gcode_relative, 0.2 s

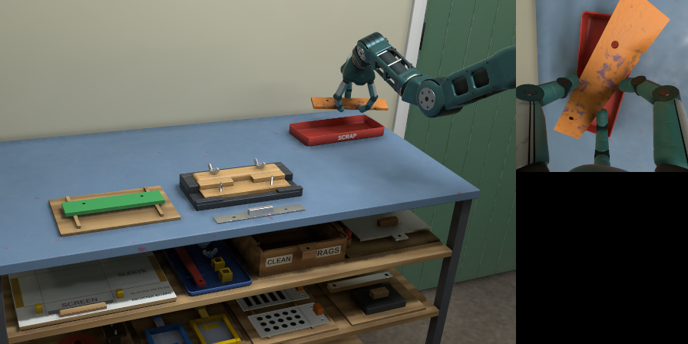R 435 -551 101, 6 -27 -96, -22 94 -27, 59, tips 0 -44 152, 30 17 151, -30 17 151. Base. Camera 539 1391 772, 7 -90 -43, -99 -11 7

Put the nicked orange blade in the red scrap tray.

G91 G1 X15.1 Y1.3 Z-18.6 A0.7 B0.4 C5.0 S44.1
